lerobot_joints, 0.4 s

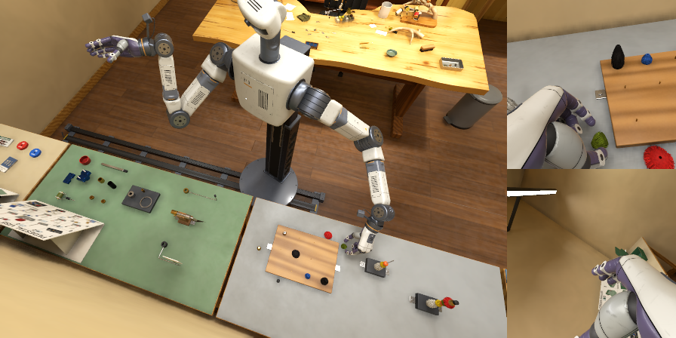R joints 49 15 26 143 -7 -96 81, 451 -447 623, 99 3 10, 2 -100 2, 96, tips 15 -12 123, 21 106 124, 4 106 125, -13 107 122, -28 104 102. L joints -40 39 43 81 94 -44 -16, 292 629 21, 27 -40 -88, -83 -56 -1, 20, tips 15 -23 124, 15 -71 126, 6 -44 74, -10 -40 66, -21 -39 59. Torso joints 806. Base. Camera 735 475 1186, -38 -32 -87, -61 79 -2
{"right_j1.pos": 49.4, "right_j2.pos": 14.7, "right_j3.pos": 26.2, "right_j4.pos": 142.6, "right_j5.pos": -6.6, "right_j6.pos": -95.8, "right_j7.pos": 80.5, "right_grip.pos": 100, "right_thumb_x.pos": 14.9, "right_thumb_y.pos": -12.0, "right_thumb_z.pos": 123.1, "right_index_x.pos": 21.1, "right_index_y.pos": 105.6, "right_index_z.pos": 124.2, "right_middle_x.pos": 3.9, "right_middle_y.pos": 106.3, "right_middle_z.pos": 125.3, "right_ring_x.pos": -12.6, "right_ring_y.pos": 106.7, "right_ring_z.pos": 121.6, "right_little_x.pos": -28.1, "right_little_y.pos": 104.4, "right_little_z.pos": 102.2, "left_j1.pos": -40.2, "left_j2.pos": 39.3, "left_j3.pos": 42.8, "left_j4.pos": 81.1, "left_j5.pos": 93.8, "left_j6.pos": -44.5, "left_j7.pos": -16.4, "left_grip.pos": 21, "left_thumb_x.pos": 14.7, "left_thumb_y.pos": -22.5, "left_thumb_z.pos": 124.4, "left_index_x.pos": 15.0, "left_index_y.pos": -70.8, "left_index_z.pos": 125.9, "left_middle_x.pos": 6.5, "left_middle_y.pos": -43.8, "left_middle_z.pos": 74.1, "left_ring_x.pos": -9.8, "left_ring_y.pos": -40.0, "left_ring_z.pos": 65.8, "left_little_x.pos": -21.3, "left_little_y.pos": -38.8, "left_little_z.pos": 59.3, "t1.pos": 805.6, "forward.pos": 0.0, "left.pos": 0.0, "turn_left.pos": 0.0}

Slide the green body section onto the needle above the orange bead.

{"right_j1.pos": 49.4, "right_j2.pos": 14.6, "right_j3.pos": 26.2, "right_j4.pos": 142.6, "right_j5.pos": -6.6, "right_j6.pos": -95.8, "right_j7.pos": 80.5, "right_grip.pos": 100, "right_thumb_x.pos": 14.9, "right_thumb_y.pos": -12.0, "right_thumb_z.pos": 123.1, "right_index_x.pos": 21.1, "right_index_y.pos": 105.6, "right_index_z.pos": 124.2, "right_middle_x.pos": 3.9, "right_middle_y.pos": 106.3, "right_middle_z.pos": 125.3, "right_ring_x.pos": -12.6, "right_ring_y.pos": 106.7, "right_ring_z.pos": 121.6, "right_little_x.pos": -28.1, "right_little_y.pos": 104.3, "right_little_z.pos": 102.2, "left_j1.pos": -37.8, "left_j2.pos": 38.4, "left_j3.pos": 40.8, "left_j4.pos": 78.7, "left_j5.pos": 93.7, "left_j6.pos": -43.7, "left_j7.pos": -18.7, "left_grip.pos": 21, "left_thumb_x.pos": 14.5, "left_thumb_y.pos": -22.3, "left_thumb_z.pos": 124.4, "left_index_x.pos": 14.9, "left_index_y.pos": -70.7, "left_index_z.pos": 125.8, "left_middle_x.pos": 6.3, "left_middle_y.pos": -44.1, "left_middle_z.pos": 73.4, "left_ring_x.pos": -9.9, "left_ring_y.pos": -40.7, "left_ring_z.pos": 65.0, "left_little_x.pos": -20.7, "left_little_y.pos": -38.7, "left_little_z.pos": 58.9, "t1.pos": 805.6, "forward.pos": 0.0, "left.pos": -0.1, "turn_left.pos": 0.0}
